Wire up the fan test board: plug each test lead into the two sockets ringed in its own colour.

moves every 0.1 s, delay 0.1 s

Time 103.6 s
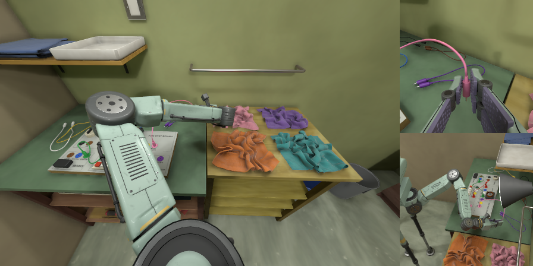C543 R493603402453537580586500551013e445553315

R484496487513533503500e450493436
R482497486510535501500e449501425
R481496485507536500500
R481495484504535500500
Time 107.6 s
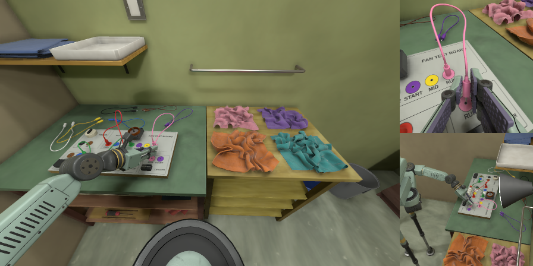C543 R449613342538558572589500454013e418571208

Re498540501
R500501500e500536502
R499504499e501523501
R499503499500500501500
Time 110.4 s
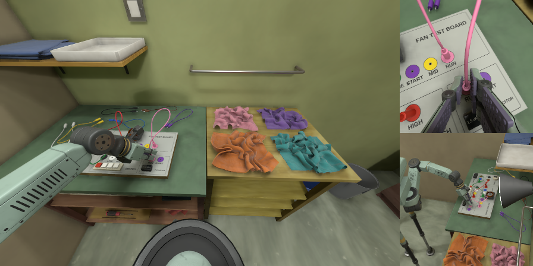C543 R448617339524584548589501454012e413563222

R500510500
R500511500
R500512500
R500512500
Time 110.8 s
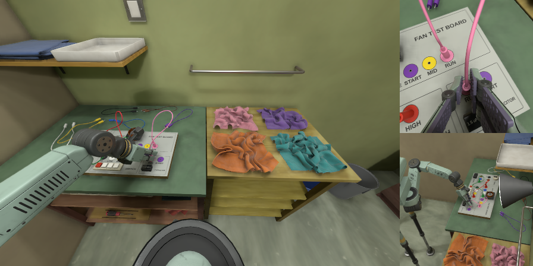C543 R448618339524584548589501454012e413564222

R500514500
R500501501499500500500
hold
hold
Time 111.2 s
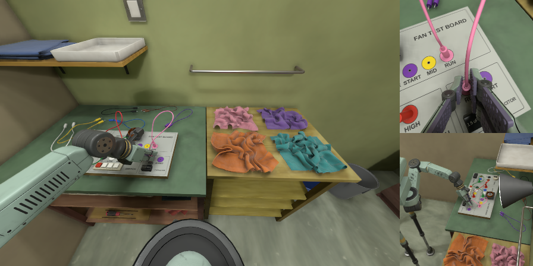C543 R448618339524584548589500454012e413564221

R500499500
hold
hold
R500499500500500500514
hold
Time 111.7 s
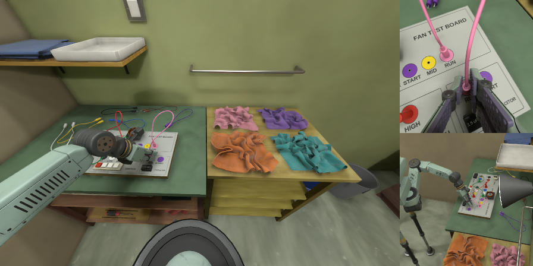C543 R448619339524584548589501454012e413564222

R500499500
hold
hold
hold
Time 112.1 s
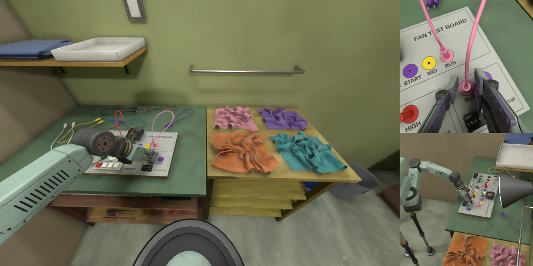C543 R448618339524584548589501454026e413564222

hold
R500499500
R499497499
R498492495
R496486491
R493478486
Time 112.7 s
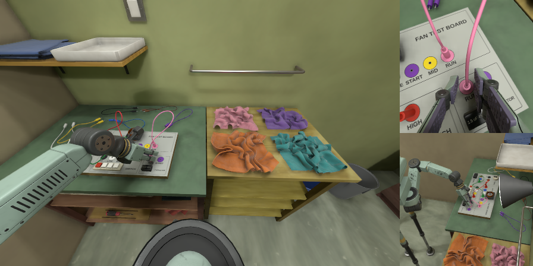C543 R447616338524585548589501454026e414563219

R490469483501500499500
R487458481502500499500
R486451486503500498500
R485447502504500497500
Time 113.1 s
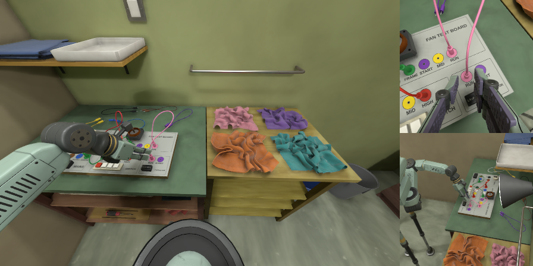C543 R444604332525584549589501454026e417562212

R485450522506500497500
R488458541507501496500
R492469552507501496500
R494480560507500496500
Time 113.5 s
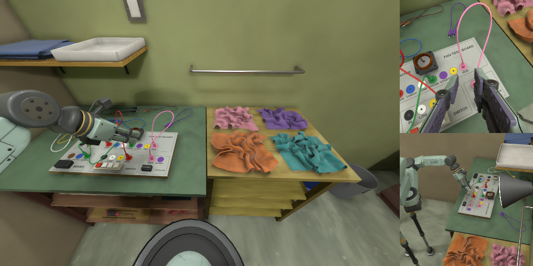C543 R438584339528579555589501454026e416559217

R497490562506499497500
R500500563505499498500e493497552
R503512561e496499551
R506526555500500500500e498503549
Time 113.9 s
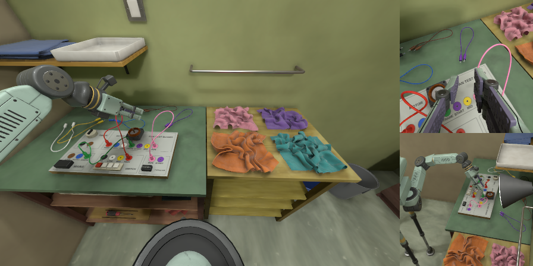C543 R436579364532573561589500454026e411558239

R508539547497499502500
R511550536492499505500
R514555526486499508500
R514556518480500512500
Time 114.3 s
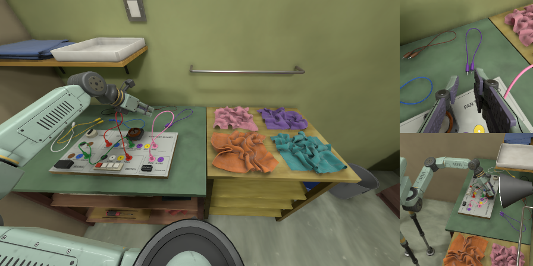C543 R440596384530578555589499454026e412558264

R512552513477500513500
R510543511478500513500
R507532509483499510500
R505523507489499506500
